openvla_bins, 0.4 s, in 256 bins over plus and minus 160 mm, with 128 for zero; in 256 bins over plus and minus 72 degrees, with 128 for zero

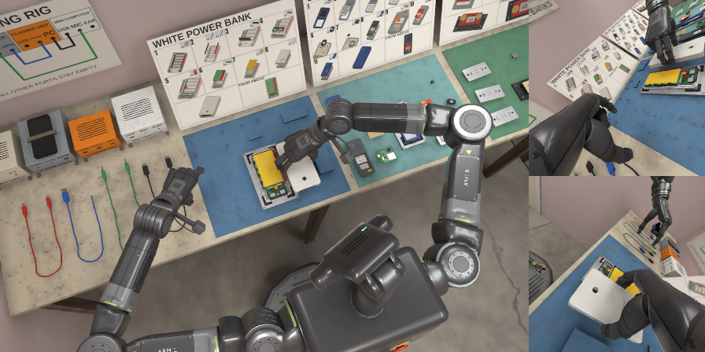R 98 -36 1304, 2 33 94, -94 33 -10, 76, tips 14 3 125, 24 94 126, 6 94 125, -10 42 57, -22 41 51. L -188 28 1241, 10 9 99, -33 94 -5, 50, tips 15 -3 125, 16 -91 125, 7 -44 74, -10 -40 66, -22 -39 59. Base. Camera 1279, -1 -33 -94

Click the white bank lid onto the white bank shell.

77 140 128 128 128 129 163 128 128 128 128 128 128 128 128 128 128 129 127 128 129 127 128 128 128 128 128 128 133 128 128 128 128 128 128 128 128 128 128 128 128 128 128 128 128 128 128
